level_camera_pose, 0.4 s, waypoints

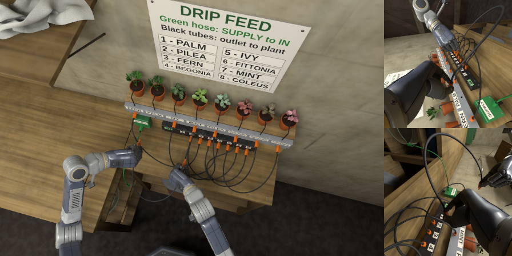R -32 1076 262, 19 57 80, -97 1 23, 1, tips 13 35 124, 16 57 126, 7 45 63, -10 43 56, -22 42 51. L -205 970 309, 30 57 77, -93 1 36, 1, tips 16 -36 124, 16 -59 125, 7 -45 62, -10 -43 56, -22 -42 50. Base. Camera 1985, 1 93 38, 100 -1 0
R492769315519557580403501523001t500500500i500500500m500500500r500500500l500500500 L449743327530557577407501536001t500500500i500500500m500500500r500500500l500500500 B500500500

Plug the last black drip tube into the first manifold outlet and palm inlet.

R488777335517557580402500520000t505519493i503482493 L455750345531557576407501537000t503482493i502517493m500500501
